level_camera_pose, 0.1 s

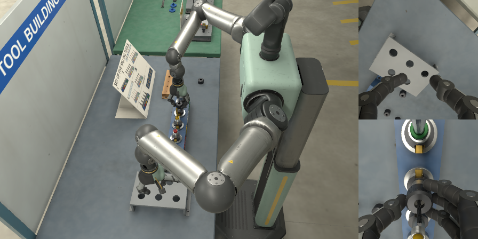R -58 1197 1152, -1 100 0, 100 1 -2, 32, tips 0 -24 145, 23 16 145, 0 26 146, -23 16 145. L -144 1031 557, -1 100 0, -90 -1 -44, 32, tips 0 26 145, 23 -103 129, 0 -24 146, -23 -102 129. Base. Camera 1346, -4 75 66, 100 5 0
R486799538499600500600501498032t500500500i500500500m500500500r500500500 L464758389499600500410499456032t500500500i500500500m500500500r500500500 B500500500

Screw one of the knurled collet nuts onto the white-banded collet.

R486799538499600499589500454017t500511497m500486496
